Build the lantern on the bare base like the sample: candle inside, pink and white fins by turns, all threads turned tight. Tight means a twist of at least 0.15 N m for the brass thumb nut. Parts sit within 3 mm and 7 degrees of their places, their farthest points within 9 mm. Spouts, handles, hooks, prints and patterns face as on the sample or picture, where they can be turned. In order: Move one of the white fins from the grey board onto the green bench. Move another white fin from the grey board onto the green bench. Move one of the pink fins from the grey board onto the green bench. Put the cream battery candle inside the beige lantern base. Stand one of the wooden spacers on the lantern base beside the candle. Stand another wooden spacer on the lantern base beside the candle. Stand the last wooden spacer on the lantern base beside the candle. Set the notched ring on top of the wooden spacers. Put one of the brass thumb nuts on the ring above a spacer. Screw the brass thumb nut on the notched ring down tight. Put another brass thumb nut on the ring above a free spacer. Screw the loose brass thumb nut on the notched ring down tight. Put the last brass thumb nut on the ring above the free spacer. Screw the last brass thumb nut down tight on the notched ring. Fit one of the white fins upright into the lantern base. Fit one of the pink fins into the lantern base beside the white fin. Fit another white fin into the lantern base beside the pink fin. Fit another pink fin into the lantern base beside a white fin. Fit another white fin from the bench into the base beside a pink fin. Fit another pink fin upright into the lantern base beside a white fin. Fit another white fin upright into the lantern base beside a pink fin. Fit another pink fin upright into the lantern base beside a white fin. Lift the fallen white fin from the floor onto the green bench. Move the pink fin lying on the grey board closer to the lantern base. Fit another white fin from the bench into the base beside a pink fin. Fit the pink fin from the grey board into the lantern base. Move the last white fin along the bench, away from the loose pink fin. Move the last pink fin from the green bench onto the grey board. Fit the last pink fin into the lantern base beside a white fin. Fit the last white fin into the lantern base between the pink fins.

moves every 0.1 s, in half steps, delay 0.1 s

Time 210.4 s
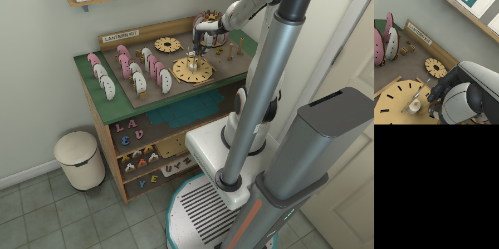C549 R526684529492600505437491577002t521556676i535577678m508580677r486560580l469559573e563560422

hold
hold
R501502498
R501504498
hold
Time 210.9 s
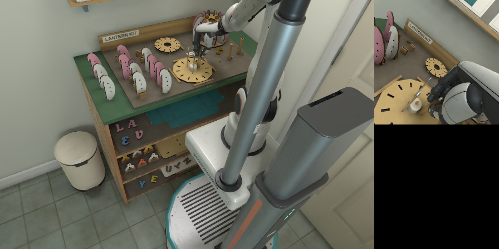C549 R526684529492600506437491577002t521556676i535577678m508580677r486560580l469559573e563560423

hold
Rm500494497r500501499
Rt501507497i498498498m501497498r500500502l501499502
Rt501497500i500505500m501503500r500499505l502496504
Rt500490501i501511501m501507501r500499509l501497510
Rt500489501i500510500m500507501r500498506l501498509
Rt500491501i499508500m500507501r500499503
